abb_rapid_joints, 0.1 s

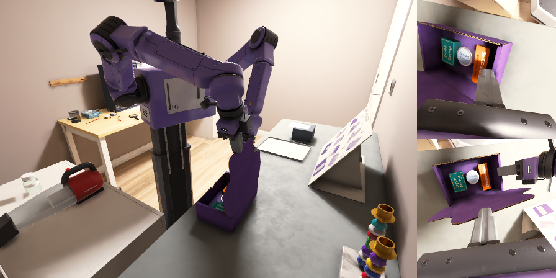R joints 133 14 36 80 7 -78 24, 537 -65 261, -13 32 -94, -38 86 34, 0. L joints 131 9 25 120 -75 0 107, 438 38 80, 20 -44 -88, -36 80 -48, 0. Torso joints 812. Base. Camera 945 -444 535, -76 51 -41, 57 82 -2
T_ROB_R: MoveAbsJ [133.5,13.6,36.3,80.1,6.7,-77.9,24.5], vmax, fine, tool0;
T_ROB_R: g_MoveTo 0.0;
T_ROB_L: MoveAbsJ [131.4,8.8,25.0,119.6,-74.9,-0.3,106.6], vmax, fine, tool0;
T_ROB_L: g_MoveTo 0.0;
Set_torso [812.2];
Set_base [0.0,0.0,0.0];

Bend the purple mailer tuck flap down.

T_ROB_R: MoveAbsJ [135.0,16.0,34.8,87.3,3.9,-72.7,22.7], vmax, fine, tool0;
T_ROB_L: MoveAbsJ [129.9,10.3,26.0,118.9,-74.9,-2.6,106.4], vmax, fine, tool0;
T_ROB_L: g_MoveTo 0.1;
Set_torso [811.3];
